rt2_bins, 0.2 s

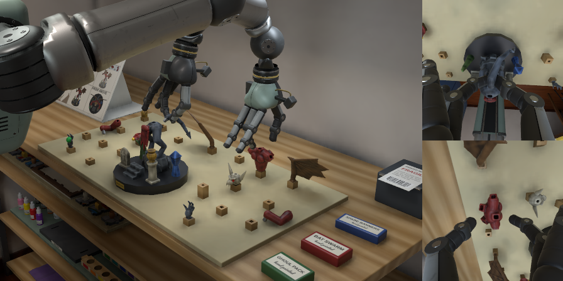R 667 -183 114, -1 0 -100, -100 0 1, 52, tips 0 -35 145, 23 100 131, 0 34 147, -23 96 135. L 524 -10 161, -26 4 -96, -5 -100 -3, 4, tips 0 10 143, 23 -89 140, 0 -11 146, -23 -79 145. Base. Camera -264 -1044 638, 61 69 -39, 75 -66 0

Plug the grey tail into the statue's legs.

0 128 130 129 128 128 128 150 128 128 128 128 128 128 128 128 128 128 128 128 128 130 127 128 128 128 255 128 128 128 128 128 128 128 128 128 128 128 128 128 128 128
